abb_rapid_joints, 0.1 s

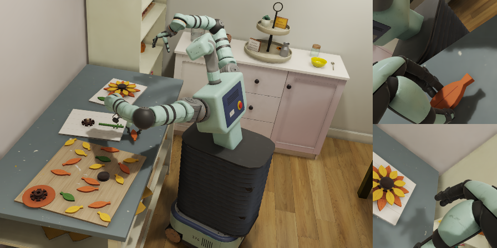R joints 146 68 -83 107 -118 108 -144, 516 -111 299, 0 0 -100, 100 0 0, 81, tips 13 -10 103, 18 89 104, 3 90 105. L joints 115 107 -105 119 -77 105 35, 360 341 40, -1 -1 -100, 74 67 -1, 28, tips 12 -15 104, 18 -56 106, 3 -55 105. Torso joints 102. Base. Camera -541 1630 1173, 36 -75 -56, -86 -49 10
T_ROB_R: MoveAbsJ [146.2,68.3,-82.5,106.6,-117.8,107.6,-144.2], vmax, fine, tool0;
T_ROB_R: g_MoveTo 80.6;
T_ROB_R: Set_thumb [12.7,-10.4,103.3];
T_ROB_R: Set_index [17.8,89.0,104.3];
T_ROB_R: Set_middle [3.4,89.6,105.3];
T_ROB_L: MoveAbsJ [114.8,107.5,-104.6,119.1,-77.2,104.8,34.7], vmax, fine, tool0;
T_ROB_L: g_MoveTo 27.6;
T_ROB_L: Set_thumb [12.4,-15.4,104.2];
T_ROB_L: Set_index [17.6,-55.6,105.7];
T_ROB_L: Set_middle [3.3,-55.4,104.8];
Set_torso [102.1];
Set_base [0.0,0.0,0.0];

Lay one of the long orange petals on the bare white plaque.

T_ROB_R: Set_thumb [12.6,-10.3,103.3];
T_ROB_L: MoveAbsJ [115.6,107.9,-103.6,118.8,-77.4,106.7,34.6], vmax, fine, tool0;
T_ROB_L: g_MoveTo 13.0;
T_ROB_L: Set_thumb [13.0,-24.2,102.8];
T_ROB_L: Set_index [18.0,-49.6,103.9];
T_ROB_L: Set_middle [3.4,-54.1,104.9];
